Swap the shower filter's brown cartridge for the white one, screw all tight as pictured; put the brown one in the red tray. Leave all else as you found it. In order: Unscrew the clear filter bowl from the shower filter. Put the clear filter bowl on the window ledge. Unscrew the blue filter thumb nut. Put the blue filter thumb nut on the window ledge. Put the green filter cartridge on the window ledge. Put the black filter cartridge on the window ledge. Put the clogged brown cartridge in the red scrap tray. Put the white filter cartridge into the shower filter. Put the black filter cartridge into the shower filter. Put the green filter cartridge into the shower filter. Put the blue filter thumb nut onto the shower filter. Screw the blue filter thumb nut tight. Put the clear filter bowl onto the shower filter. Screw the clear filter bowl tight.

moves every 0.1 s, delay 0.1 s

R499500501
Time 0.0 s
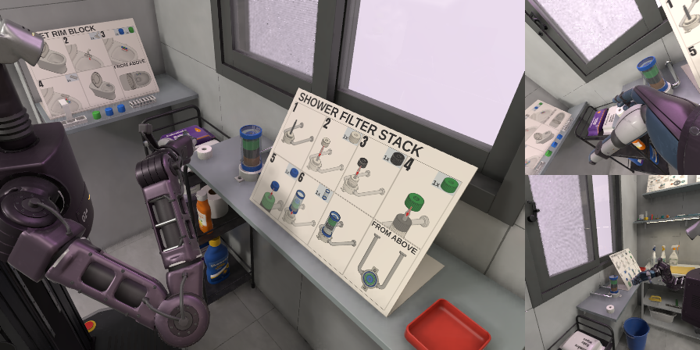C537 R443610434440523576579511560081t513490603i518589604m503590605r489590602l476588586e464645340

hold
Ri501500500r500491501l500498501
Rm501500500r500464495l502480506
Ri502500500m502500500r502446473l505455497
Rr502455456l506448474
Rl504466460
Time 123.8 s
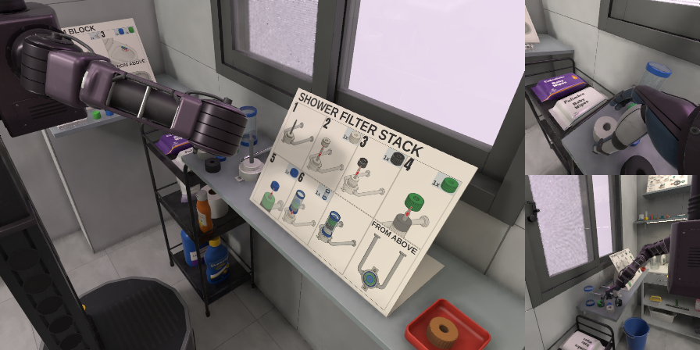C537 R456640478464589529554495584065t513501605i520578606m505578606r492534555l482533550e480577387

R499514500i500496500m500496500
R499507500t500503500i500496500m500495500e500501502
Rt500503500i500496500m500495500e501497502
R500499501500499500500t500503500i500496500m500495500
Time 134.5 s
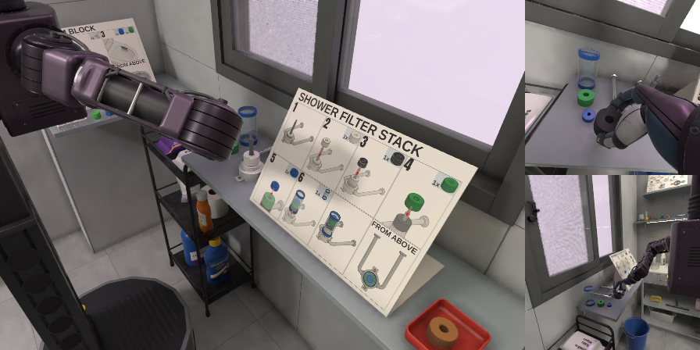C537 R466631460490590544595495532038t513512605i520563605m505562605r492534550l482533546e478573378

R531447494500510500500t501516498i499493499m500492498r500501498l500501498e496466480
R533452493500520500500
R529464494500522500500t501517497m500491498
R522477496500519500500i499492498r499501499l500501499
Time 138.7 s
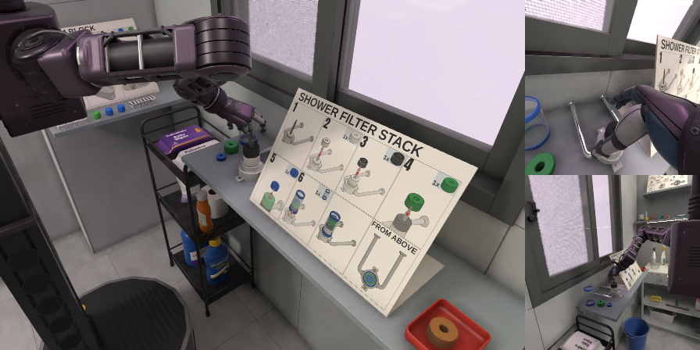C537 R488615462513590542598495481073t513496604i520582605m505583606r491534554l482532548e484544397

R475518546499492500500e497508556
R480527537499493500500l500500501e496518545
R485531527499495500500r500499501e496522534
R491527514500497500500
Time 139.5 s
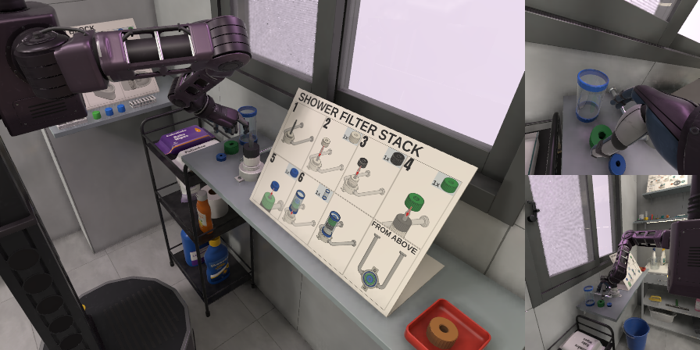C537 R476631485507591540600495495073t513496604i520582605m505583606r491533556l482532550e482553426

R498501501
hold
hold
R497509500t500505500i500496500m500496500
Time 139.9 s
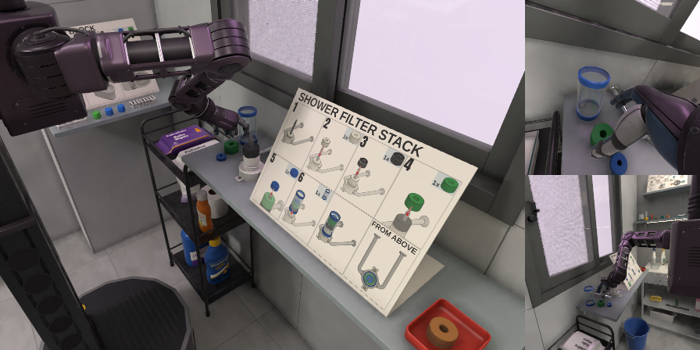C537 R476633485507591541600495495073t513496604i520582605m505583606r491533556l482532550e482554427

R496519501e500525498
R496524501t500505500i500496500m500496500
R498522500t500505500i500496500m500496500
R499517500t500505500i500496500m500495500e498521497
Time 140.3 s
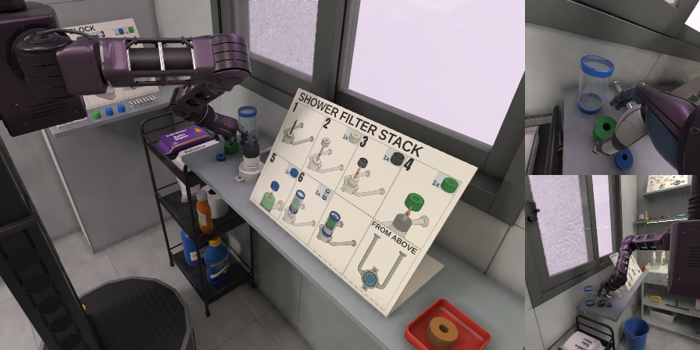C537 R475639485506591540600495495065t513501605i520578605m505579606r491533556l482532550e482562426

R499513500t500505500i500496500e499519494
R499507499t500504500i500496500m500495500
R499502500t500504500i500496500m500495500
R499499501500499500500t500504500i500495500m500495500
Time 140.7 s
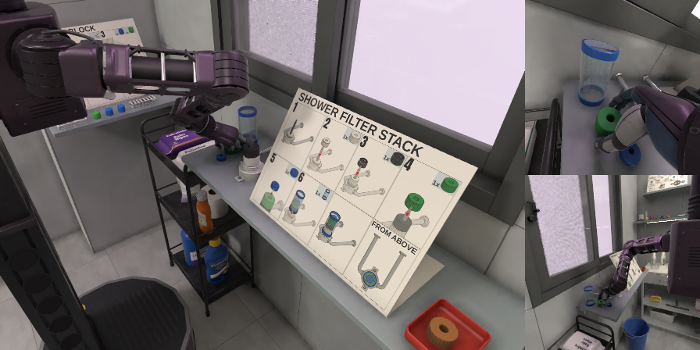C537 R475645485507591541600495496055t513506605i520573605m505574606r491533556l482532550e481568425

Rt500504500i500495500m500495500e501504494
Rt500504500i500495500m500495500
R499500499t500504500i500495500m500495500
R499500500500499500500t500504500i500495500m500494500
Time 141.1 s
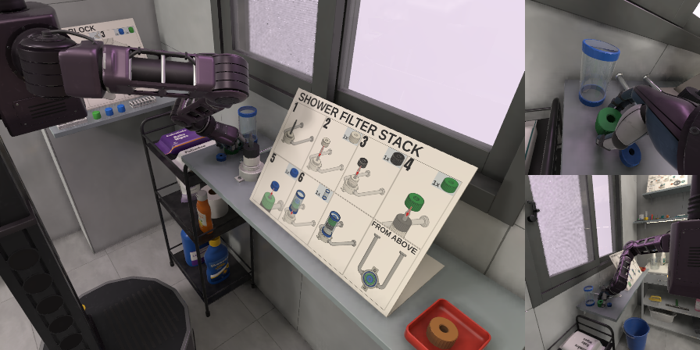C537 R475645485506591540600495496044t513511605i520567605m505568606r491533556l482532550e481569424

Rt500504500i500495500m500494500
Rt500502500i500499500m500498500
R499500501500499500500t500509499i500497500m500497499r500500499l500501499
Rt501516498i499494499m500494498r500500497l501500498
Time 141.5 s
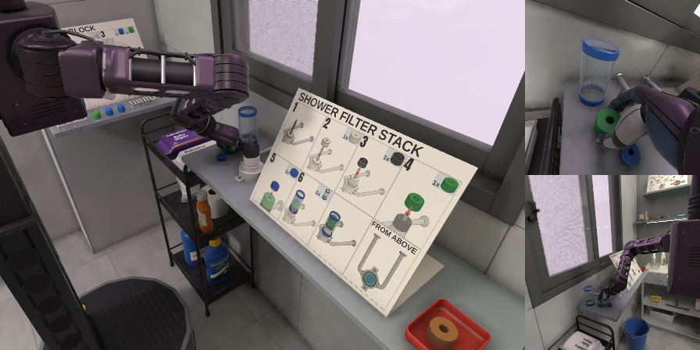C537 R475645485505591541600495497040t513511605i520564606m505564606r491533556l482532550e481569423

R499499500t501518496i499492498m500492497
Rt501519496i499490498m500490497l501500498
Rr500500498l501500498
Rr500500498
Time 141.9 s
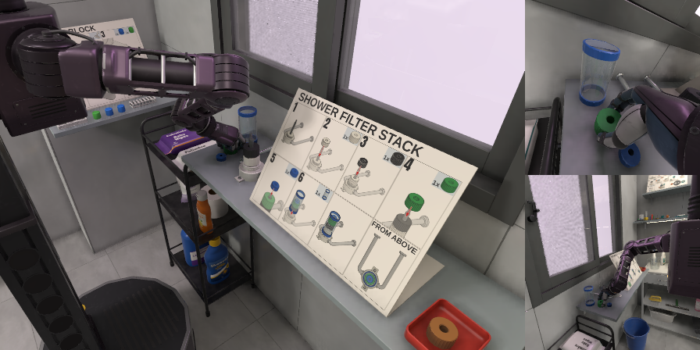C537 R475645485505591541600495498037t513514604i520563605m505564605r492533553l483533547e482569423

R498494500t501518497r500500498l500500498
R499486500
R501472496500502500500r500500498l500500498e504470500
R504460490500503500500e504453500
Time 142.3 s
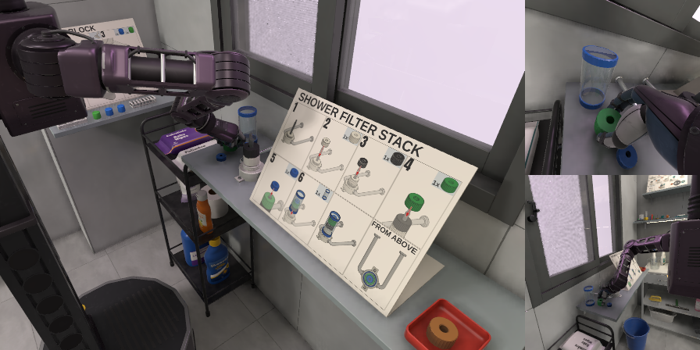C537 R475641485505591541600495498037t513513605i520563605m505563605r492533551l482533545e482568422

R509452482500505499500
R513451474500507500500r500501498l500501499e503451474
R517453467500507500500e501455463
R519457463500507500500e498464454
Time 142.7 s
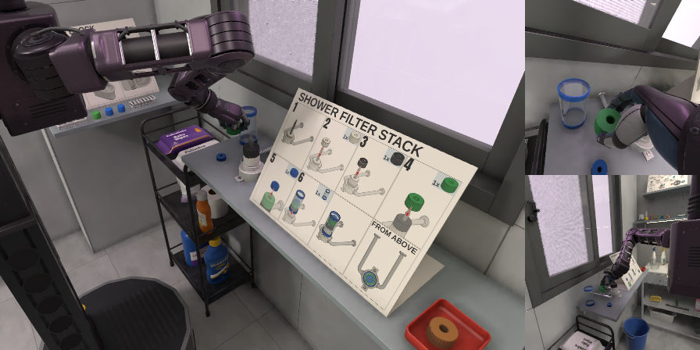C537 R480621476509591541599495490037t513513605i520563605m505563605r492534549l482533544e484549417

R520463461499507500500e496475447
R521469460499507500500e493482444
R518484464500505500500e492494452
R514497472500504500500e495507460
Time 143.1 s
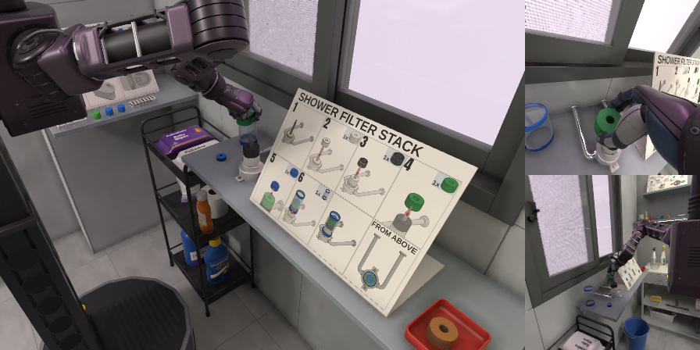C537 R489607460512591540598495481037t513513605i520563605m505563605r492534548l482534543e482537396

R508506485e499515477
R503509494e500514492
R500507500e501508498
R499502501
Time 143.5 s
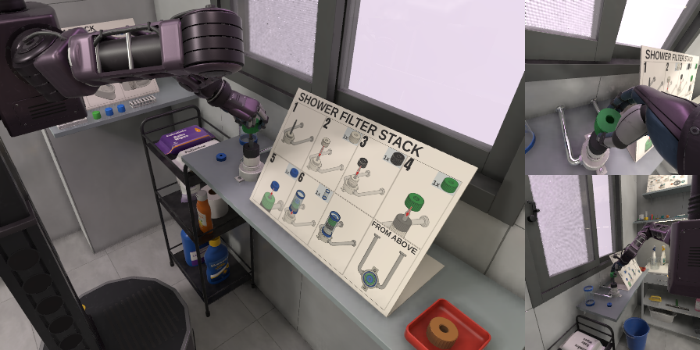C537 R492610454513591539597495478037t513513605i520563605m505563605r492534548l482534543e481541385

hold
hold
R499504500
R499509501
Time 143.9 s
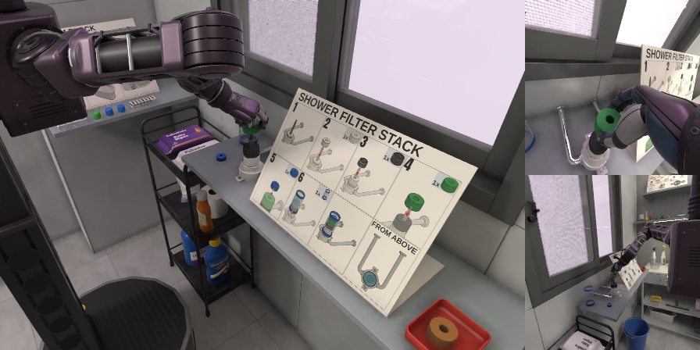C537 R492610454513591539597495478037t513513605i520563605m505563605r492534548l482534543e481541385

R499512501
R499514501
R498517500e502518501
R498518500e502520500
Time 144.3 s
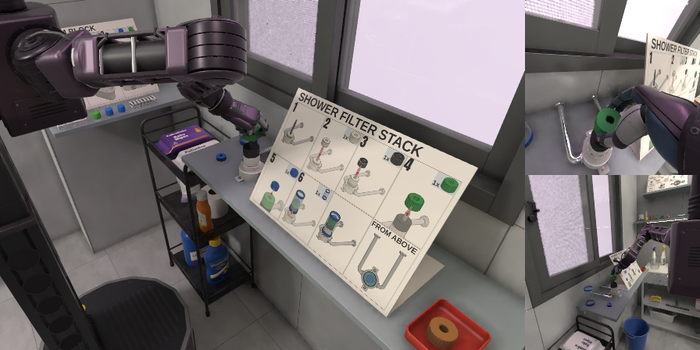C537 R492616454513591539597495478037t513513605i520563605m505563605r492534548l482534543e482544387

R499515500e501517500
R499511500
R499506500
hold
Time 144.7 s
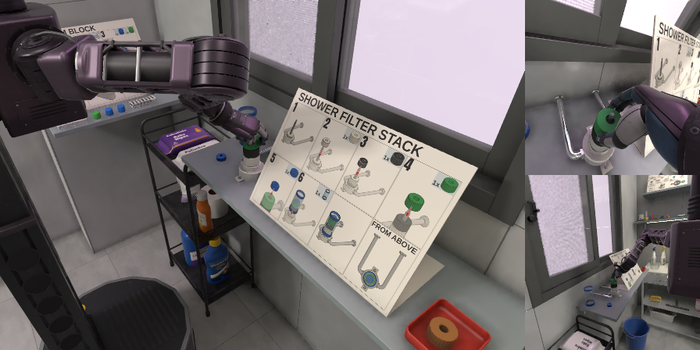C537 R492622454513591539597495478037t513513605i520563605m505563605r492534548l482534543e483551387

hold
R499500501t500514498i499493499m500493499r500501499l500501500
R499500501500501500500t500505500i500498500m500498500r500501500
Rt500499500i500501500m500501500r500499500l500499500
Rt500497500i500503500m500503500r500499500l500499500
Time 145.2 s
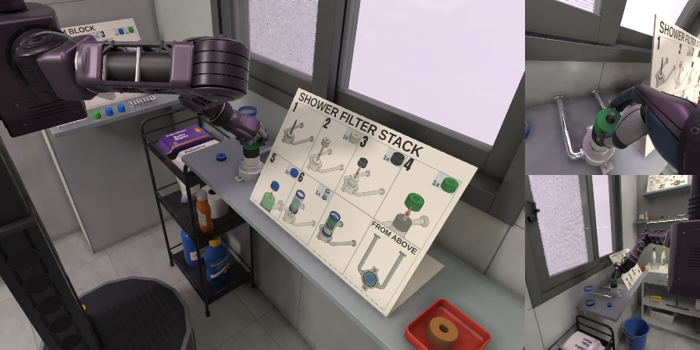C537 R492622454513591539597495478038t513513605i520563605m505564606r492535548l482534543e483551387

Rt500495500i500505500m500505500
R499498501500501500500t500489500i500512500m500512500r500500503l500500503
R499486500t500492500i500510500m500509500e498490500
R498474501499498500500t500496500i500506500r500500506l500501504e497479494
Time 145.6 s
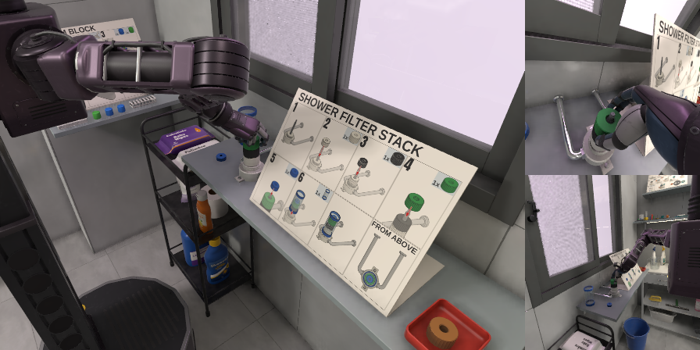C537 R492622454514591539597495477049t513507605i520569606m505570606r492534548l482533544e483551387

R492468507496486500500r500501504l501500503e494476490
R485471514493473501500r500500503l501499503
R479487520490463501500r500500502l500500501e496495486
R476504523489459500500l500500501e500515493
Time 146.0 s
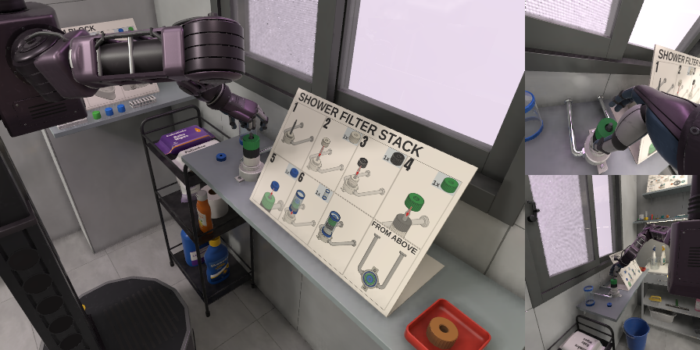C537 R489611457506593536600495496060t513503605i520575606m505575606r492534554l482533548e481542384

R477515522489458498500l500500501e502524498
R479519521490458496500e503516504
R479521519491458495500e503512510
R478523519491458494500e505509514
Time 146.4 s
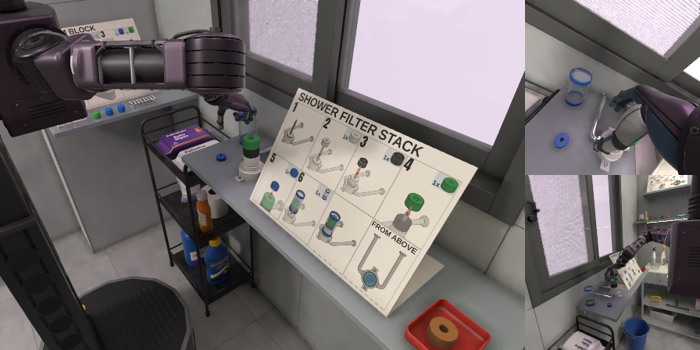C537 R479615465492598519584497554060t513503605i520575606m505575606r492534555l482533550e482548384

R479527519492458492500e506509520
R480530518494461492500e505512525
R484528513496470493500
R489523508498480495500
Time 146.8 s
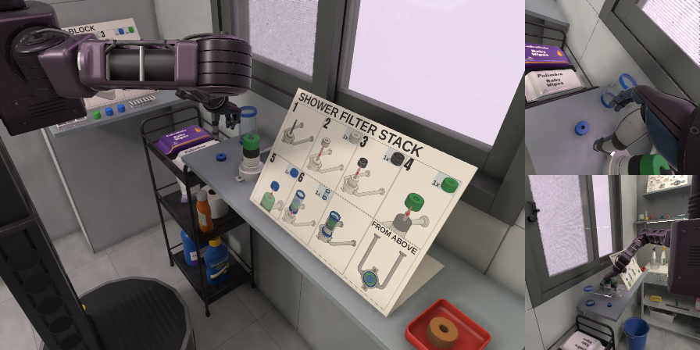C537 R471626472496600502539499592060t513503605i520575606m505575606r492534555l482533550e484552392

R494516504499490498500
R497510501500497500500
R498505500
hold
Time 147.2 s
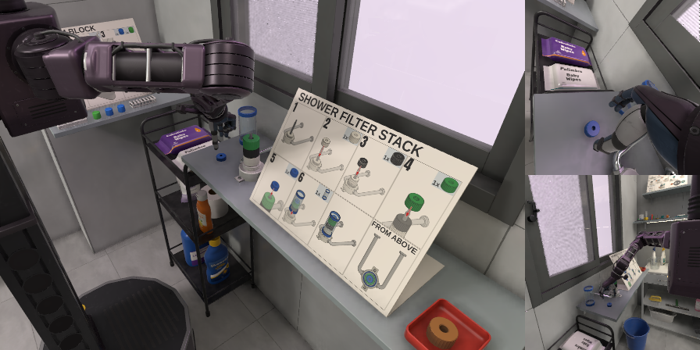C537 R469633474500600500521500598060t513503605i520575606m505575606r492534555l482533550e485555397

hold
hold
R499510501t500503500i500496500m500495500
R499520501
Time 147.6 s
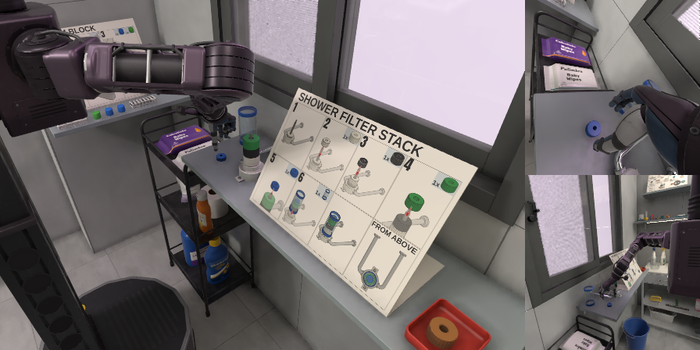C537 R468634474500600500521500598059t513503605i520575606m505575606r492534555l482533550e485556397

R499524501t500503500m500495500
R499521501t500503500i500496500m500495500
R499517501t500503500i500496500m500495500
R498513500t500503500i500495500m500495500
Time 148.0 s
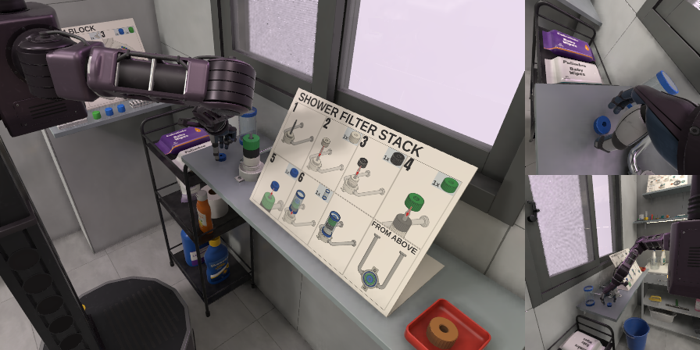C537 R468644475499600500521500598050t513507605i520570606m505569606r492534555l482533550e485563398

R498507500500499499500t500503500i500495500m500494500
Rt500503500i500495500m500494500
R500500501t500504500i500495500m500494500
R500500500500499500500t500504500i500494500m500494500
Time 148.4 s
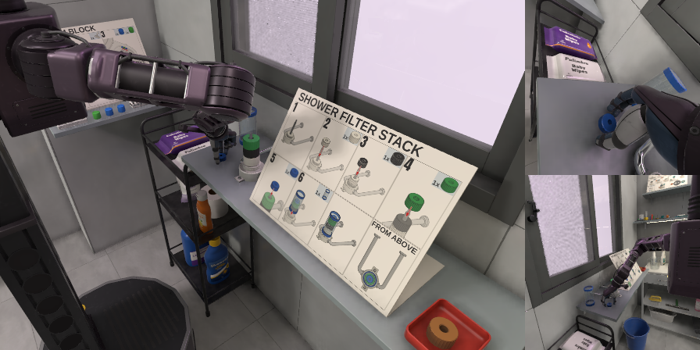C537 R468646475500600500520500598040t513510605i520564606m505562606r492534555l482533550e484566399

Rt500504500i500494500m500494500
R499499500t499505500i500494500m500494500
Rt499505500i500494500m500494500
R499499501500499500500t500505500i500494500m500494500
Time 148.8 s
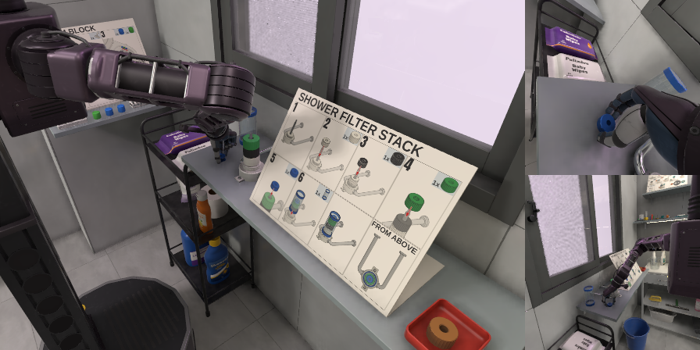C537 R468646474500600500520500598028t513515605i520557606m505555606r492534555l482533550e484566399

Rt500501500i500494500m500499500
R499500500i499493500m500500499
Rt500507499i499497499m500496498
Rt501514497i499496498m500493497r500500498l500500499
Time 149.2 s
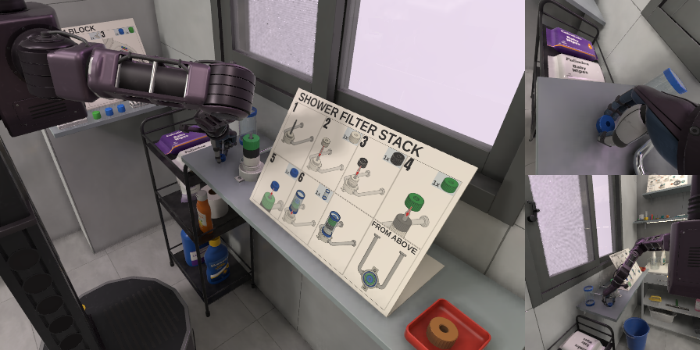C537 R468646475500600500519500598026t512514605i520552606m505553606r492534555l482533550e484565399

Rt501515497l501500498
Rr500500497
R499499501i499495498l501500498
R499494501i499494498r500500498l500500498
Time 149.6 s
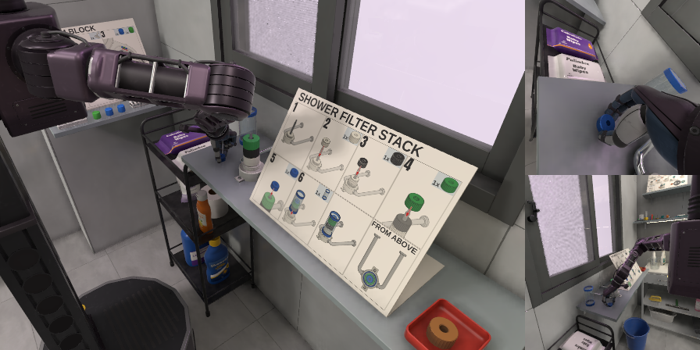C537 R468646475500600500519500598023t513517605i520553606m505552605r492534553l483533548e484565399

R500486500r500500498l500500498e501487500
R504472495m500493498r500500498l500500498
R509459491r500500498e500471479
R516452486500499500500t501514497r500500498l500500498
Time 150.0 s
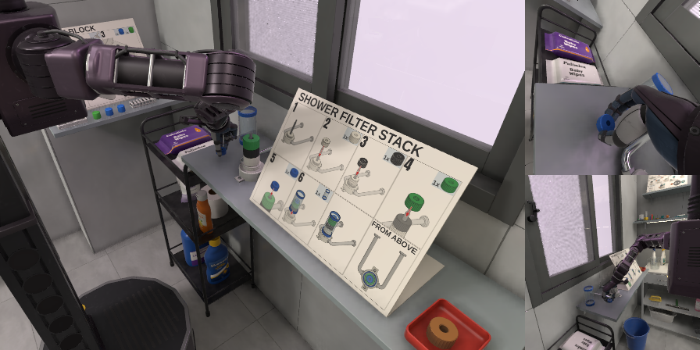C537 R470638473500600500519500598023t513517605i520553605m506552606r492533551l482533546e485560397

R521452482500498500500t501515497i499493498m499492497r500501498e492477462
R521459482500494500500t501516497l500501498e490487463
R518469485499490500500e491492470
R515477489499488500500m500492496r499501499e494494482
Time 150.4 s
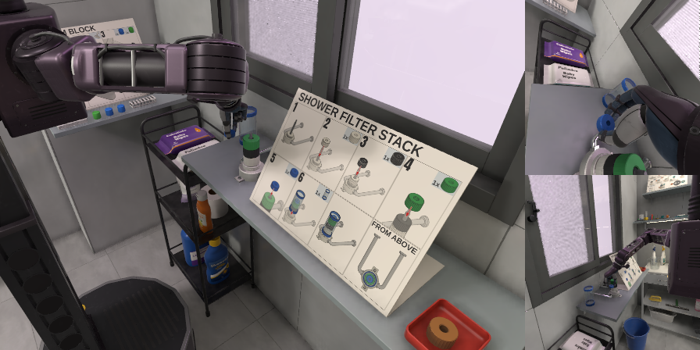C537 R478620466500600501513499599023t513517605i521553605m505552606r492534548l482534544e482550383

R512482491500488500500
R513484490500486500500
R516484487500485500500
R519486484500484500500
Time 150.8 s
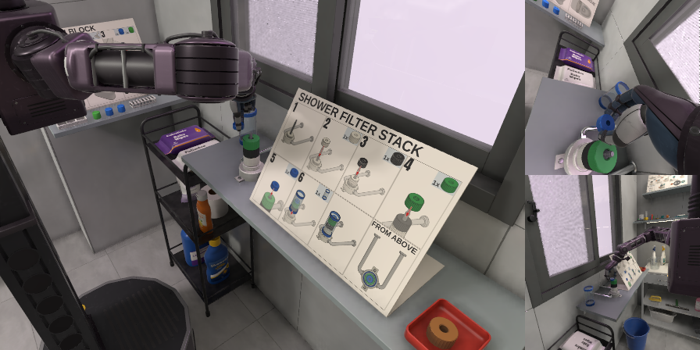C537 R485612461500600500494500600023t513517605i521553605m506552605r491535548l482534543e480548376

R520492483500485500500
R513501489500489500500
R504508496
R499507500
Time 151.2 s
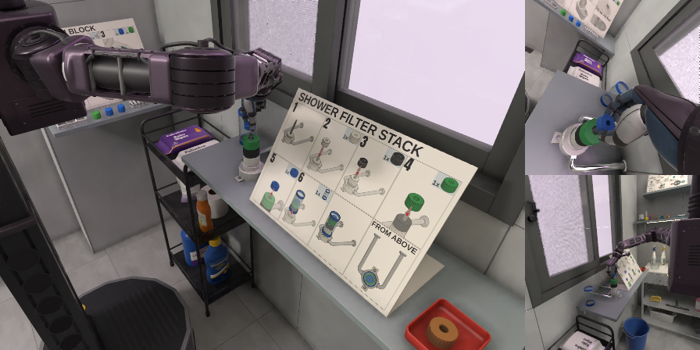C537 R492610456499600501477499597023t513517605i521553605m506552605r491535548l482534543e478550373

hold
hold
R499502500
R500504500
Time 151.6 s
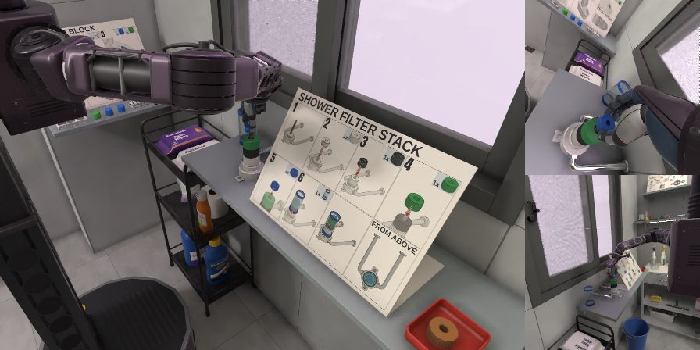C537 R492612456500600501476499597023t513517605i521553605m506552605r491535548l482534543e479551373

R500506500
R499508500
hold
hold
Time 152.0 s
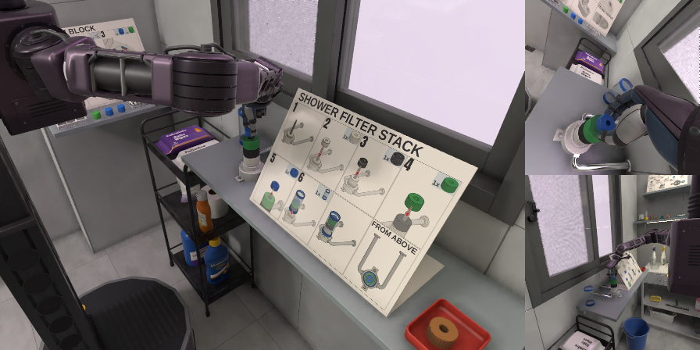C537 R492615455500600500476499597023t513517605i521553605m506552605r491535548l482534543e479552374

hold
R499502501
R499504501
R499504500
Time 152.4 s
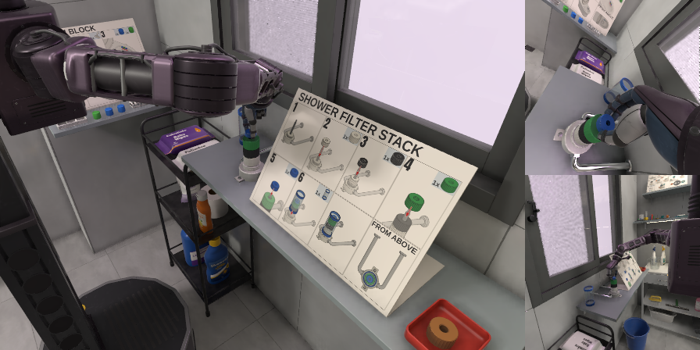C537 R492615456500600501476499597023t513517605i521553605m506552605r491535548l482534543e479552374

R499502500500502500500
R499501500499514500500
R500501500499527500500
R500501500500535500500
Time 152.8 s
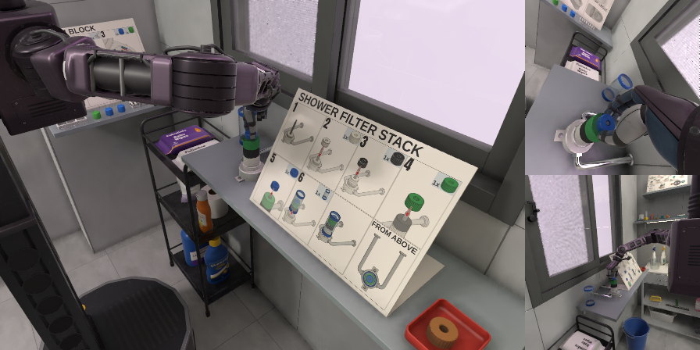C537 R492616455500600500490500599023t512517605i521553605m506552605r491535548l482534543e479552373

R499501500500537500500e496502491
R499501500500538500500t503516496r500501499l500501500
R500501499500542500500
R500501499500547500500
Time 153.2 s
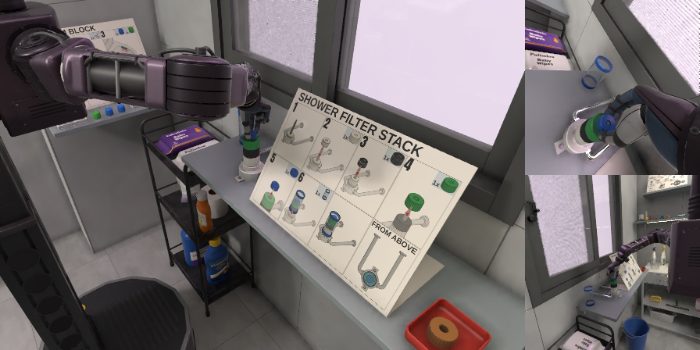C537 R493616455500600500542501591023t512517605i521553605m506552605r491535547l482535543e477552370

R500501499500551499500
R500501499500553499500e512504532
R499501500500550500500e513495540
R498501501500545500500e512473547
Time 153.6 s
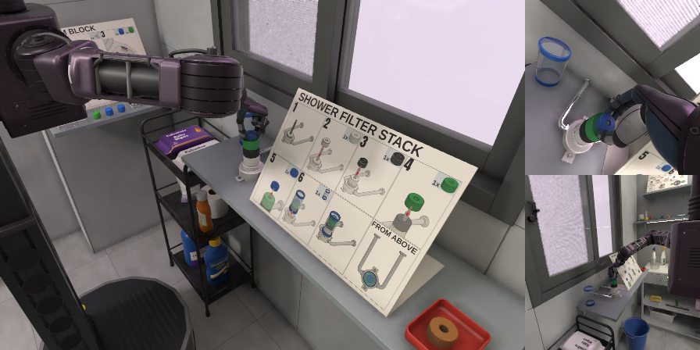C537 R493616454500600500591500541023t513517604i521553605m506552605r491536547l482535543e480554378

R498501501500543500500e507452558
R498500499499547500500e498445569
R498500499498553500500e491453570
R498500499498556500500e488470561
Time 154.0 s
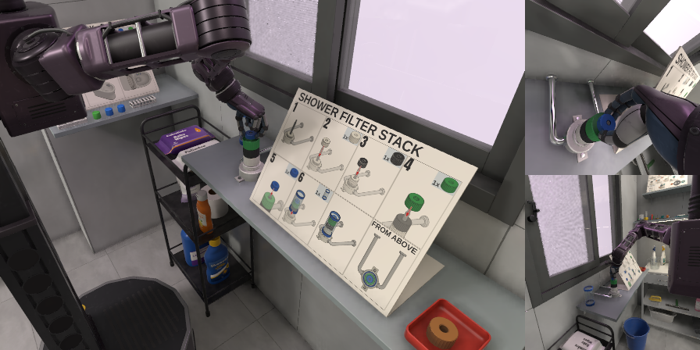C537 R493616454499600501597501476023t513517604i521553605m506552605r491536547l482535543e483538400

R498500499499554500500e488483549
R498500500500547500500e490491537
R498500500500537500500e493496525
R498500501499521500500
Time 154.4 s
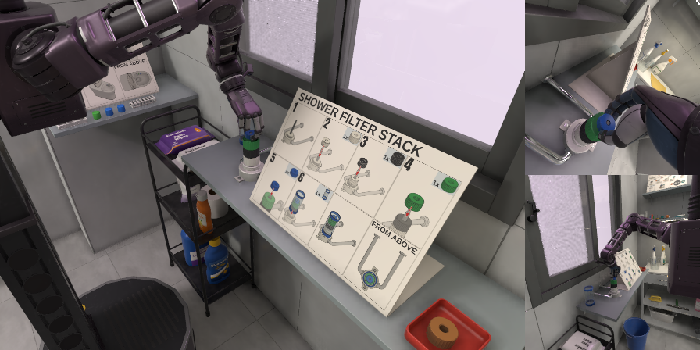C537 R492616453500600501557501418023t513517604i521553605m506552605r491536547l482535543e478529421

hold
R499500501500501500500
hold
Rt502511498i499495499m499494498
Rt500503500i500499500m500498500e498497503
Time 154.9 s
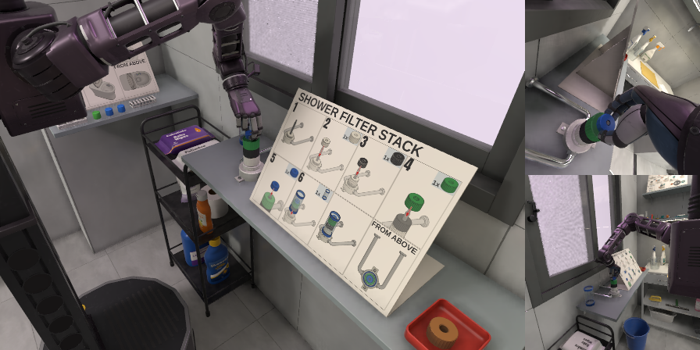C537 R492616453500600500547500412023t513517604i521553605m506552605r491536547l482535543e477529424

Rt500499500i500501500m500501500
R499500502t500497500i500503500m501503500e497496505
R499500502500496500500t500495500i500507500m500507500e497496504
R498500502500485500500t500492499i500513499m500514499r500498502l500500502e498495498
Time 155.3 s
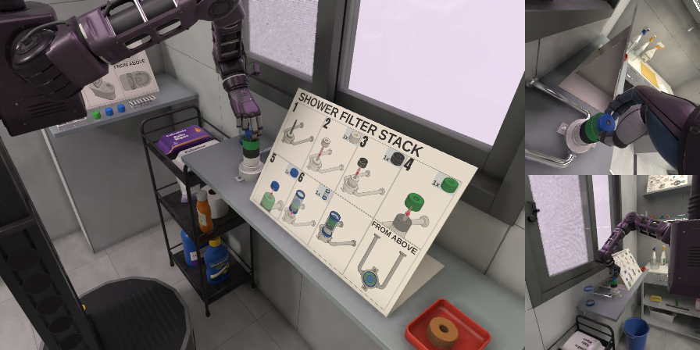C537 R492616453500600500547500412027t513515605i521555606m506554605r491536547l482535543e477527426

R498499501500472500500t500497500i499511499m499513499r500498505l500499503
R499499501500460500500t500501500i499506500m500507500r500499504l501498505e504496480
R498499501500452500500i499501500m500501500r500500503e508500469
R498499501500449499500r500500502l500500502e509504461
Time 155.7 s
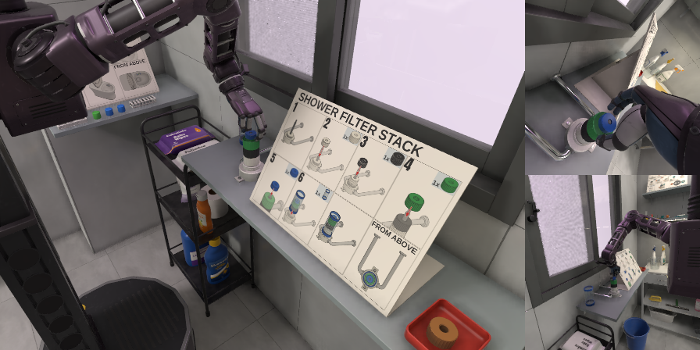C537 R492617454500600500576500435044t513511604i520567605m505567605r492534551l482534546e477525422

R498500501501449500500i500499500l500500501e510513450
R498500501501449500500r500500502l500500501e511526436
R498500500501449500500e507537428
R499499500501449499500r500500502l500500501e500541427
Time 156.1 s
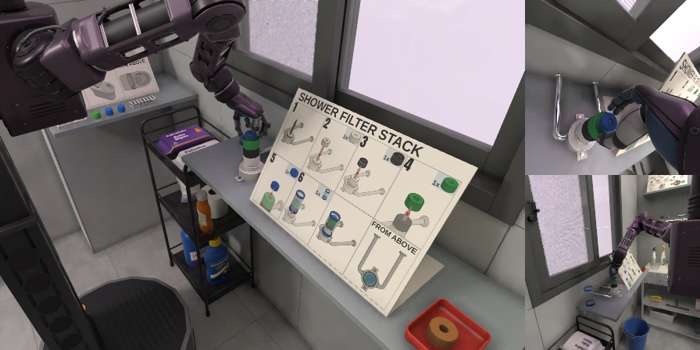C537 R492617455499600500600501504041t513513604i520566605m505566605r492534553l482533548e481530402

R500499500500449499500l500500501e493540435
R500499499500449499500e488534446
R500500499500452500500r500500501e488523461
R500500500501457501500
